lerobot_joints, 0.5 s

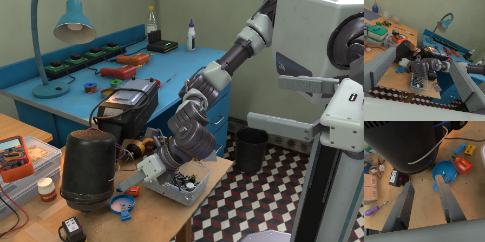R joints 51 -6 -70 79 -21 -101 -47, 597 83 107, 70 -26 -66, -60 -72 -36, 40. L joints -25 56 73 134 -58 37 -80, 362 314 426, 62 -77 -13, -75 -63 20, 104. Torso joints 771. Camera 601 714 639, -20 -85 -49, -97 23 -1
{"right_j1.pos": 50.5, "right_j2.pos": -6.2, "right_j3.pos": -69.7, "right_j4.pos": 79.2, "right_j5.pos": -21.4, "right_j6.pos": -101.0, "right_j7.pos": -46.5, "right_grip.pos": 39, "left_j1.pos": -24.9, "left_j2.pos": 56.2, "left_j3.pos": 72.8, "left_j4.pos": 134.5, "left_j5.pos": -57.9, "left_j6.pos": 36.6, "left_j7.pos": -79.9, "left_grip.pos": 100, "t1.pos": 771.1}

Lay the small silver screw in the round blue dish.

{"right_j1.pos": 50.8, "right_j2.pos": -6.3, "right_j3.pos": -68.9, "right_j4.pos": 81.1, "right_j5.pos": -21.9, "right_j6.pos": -101.3, "right_j7.pos": -47.2, "right_grip.pos": 39, "left_j1.pos": -24.9, "left_j2.pos": 56.3, "left_j3.pos": 72.8, "left_j4.pos": 134.5, "left_j5.pos": -58.0, "left_j6.pos": 36.6, "left_j7.pos": -79.9, "left_grip.pos": 100, "t1.pos": 771.1}
